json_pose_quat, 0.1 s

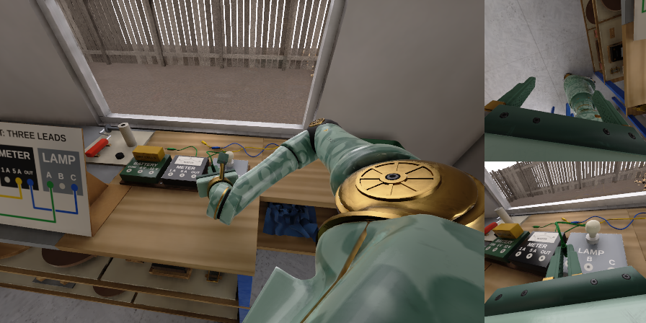R 497 -359 89, 77 -54 -34, -58 -82 0, 9. L 468 310 348, 0 0 -100, 0 -100 0, 110. Base. Head -52 41. Camera 147 -66 512, 47 -59 -65, -79 -62 0
{"right": {"position": [0.497, -0.359, 0.089], "rotation": [0.173, 0.780, -0.249, 0.548], "gripper": 0.009}, "left": {"position": [0.468, 0.310, 0.348], "rotation": [0.000, 1.000, 0.001, 0.000], "gripper": 0.110}, "base": [0.000, 0.000, 0.000], "head": [-0.903, 0.713]}

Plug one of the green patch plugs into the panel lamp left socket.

{"right": {"position": [0.497, -0.357, 0.081], "rotation": [0.174, 0.779, -0.248, 0.549], "gripper": 0.000}}
